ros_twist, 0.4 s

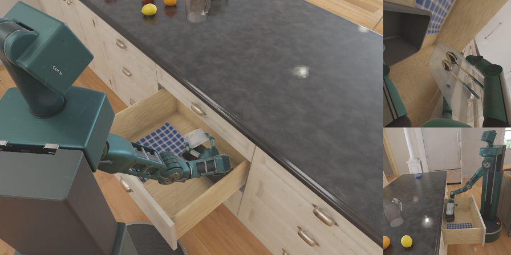R 491 -254 180, 81 53 -24, 14 23 96, 129, tips 0 -116 132, 45 26 156, -45 26 156. Camera -338 -303 1295, 64 6 -77, 9 -100 -1

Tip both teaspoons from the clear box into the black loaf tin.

twist: {linear: {x: -0.003, y: -0.003, z: -0.001}, angular: {x: -0.02, y: -0.01, z: 0.00}}
gripper: {position: 0.114}
thumb: {thumb_x: 0.000, thumb_y: 0.000, thumb_z: 0.000}
index: {index_x: 0.000, index_y: 0.000, index_z: 0.000}
middle: {middle_x: 0.000, middle_y: 0.000, middle_z: 0.000}
